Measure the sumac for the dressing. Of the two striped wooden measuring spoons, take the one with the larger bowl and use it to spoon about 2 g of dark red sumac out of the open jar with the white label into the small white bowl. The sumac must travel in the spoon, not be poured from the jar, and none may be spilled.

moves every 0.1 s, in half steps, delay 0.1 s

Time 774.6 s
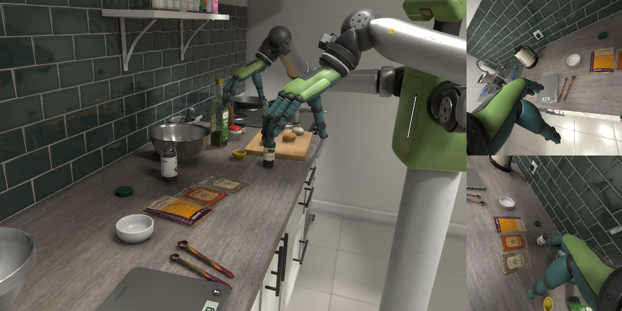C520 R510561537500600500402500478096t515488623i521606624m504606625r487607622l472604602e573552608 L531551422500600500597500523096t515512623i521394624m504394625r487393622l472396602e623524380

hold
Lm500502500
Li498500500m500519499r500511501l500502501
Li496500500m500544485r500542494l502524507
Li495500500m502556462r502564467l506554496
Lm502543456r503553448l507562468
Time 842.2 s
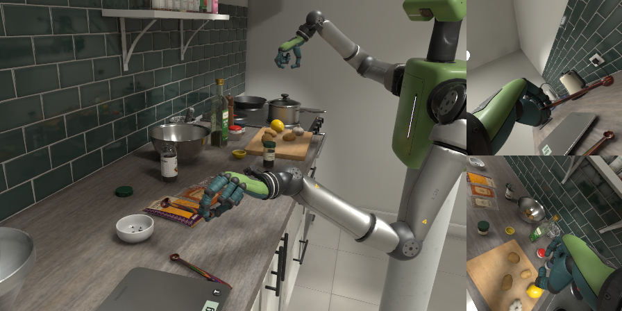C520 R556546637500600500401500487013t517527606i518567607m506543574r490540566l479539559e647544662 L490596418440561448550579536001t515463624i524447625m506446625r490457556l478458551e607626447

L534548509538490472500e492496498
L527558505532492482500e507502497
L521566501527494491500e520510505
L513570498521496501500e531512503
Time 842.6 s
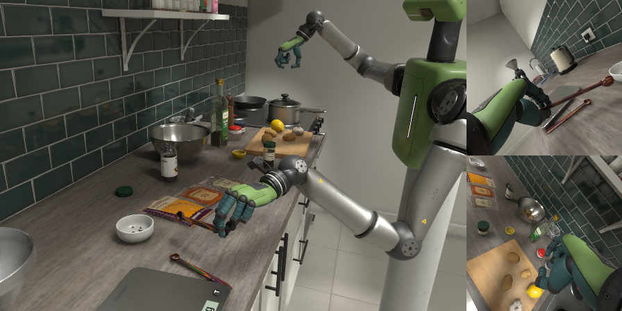C520 R556546637500600500401500487013t517527606i518567607m506543574r490540566l479539559e647544662 L497608420455582464558558557001t515463624i524447625m506446625r490457556l478458551e606626447

L507570497516498508500e539512493
L502556497511500509500e535508481
L501544498508500507500e525504485
L498528499504500505500
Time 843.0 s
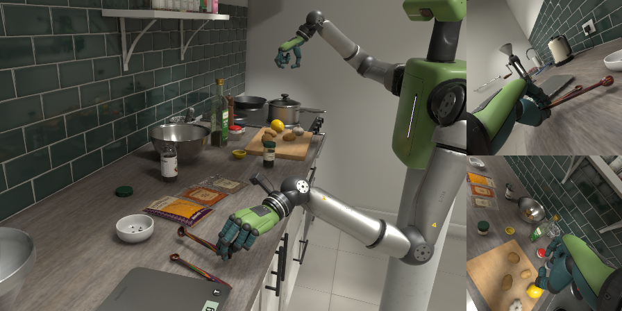C520 R556546637500600500401500487013t517527606i518567607m506543574r490540566l479539559e647544662 L498621420452583472555553564001t515463624i524447625m506446625r490457556l478458551e614628445

L498516499
L500508500502500501500
hold
hold
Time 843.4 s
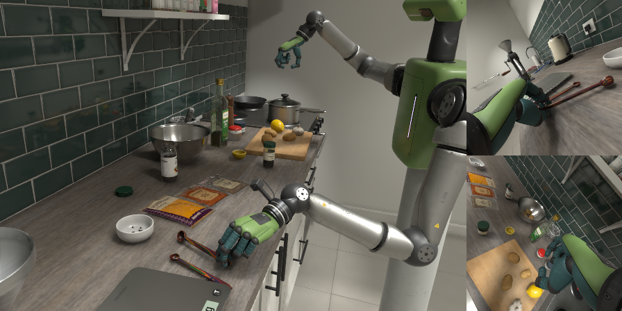C520 R556546637500600500401500487013t517527606i518567607m506543574r490540566l479539559e647544662 L498625420450583474554553565001t515463624i524447625m506446625r490457556l478458551e616629445

hold
Lt502490497i498505498m500504498
L500498500t500499500i500501500m500501500
Lt500501500i500499500m500499500
Lt500501500i500498500m500498500
Lt500501500i500498500m500498500
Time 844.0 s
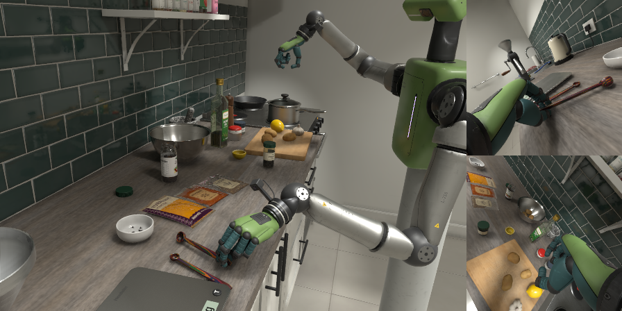C520 R556546637500600500401500487013t517527606i518567607m506543574r490540566l479539559e647544662 L498624420450583474554553565004t515465625i524446626m506446625r490457556l478458551e616629445

Lt500502500i500497500m500497500
Lt500508500i500491500m500491500r500501502l500501501
Lt501509500i500489500m500490500r500502506l501502505
Lt501506500m500491500r500501504l500502504
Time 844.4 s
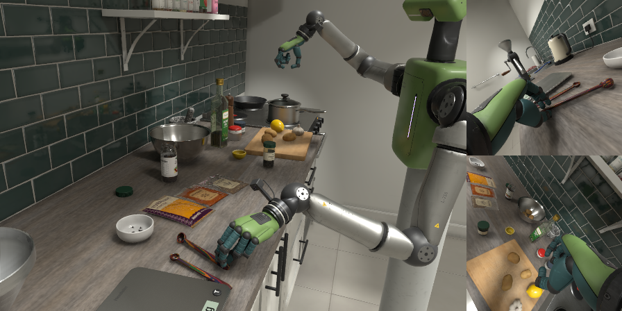C520 R556546637500600500401500487013t517527606i518567607m506543574r490540566l479539559e647544662 L498624420450583474554553565011t514467624i524442625m506441625r490457556l478458551e616629445

Lt500505500r500502506l501501506
Lt500504500m501498500r500501505l500501504
Lt500505500l501500504
Lt500505501l500500502
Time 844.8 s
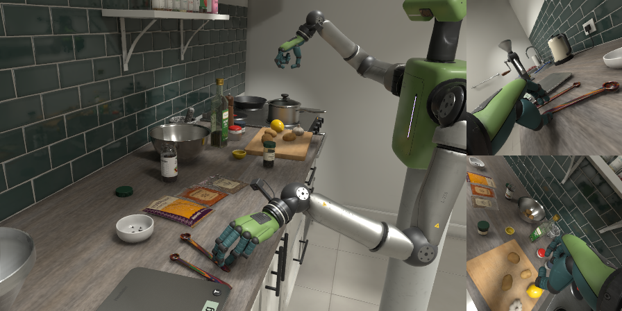C520 R556546637500600500401500487013t517527606i518567607m506543574r490540566l479539559e647544662 L498624420450583474554553565023t515471624i524433625m506433625r490460563l479461557e616629445

Lr500500501
Lt500505501
L500500500t500505501
hold
Lt500505501
L502498501t500505501
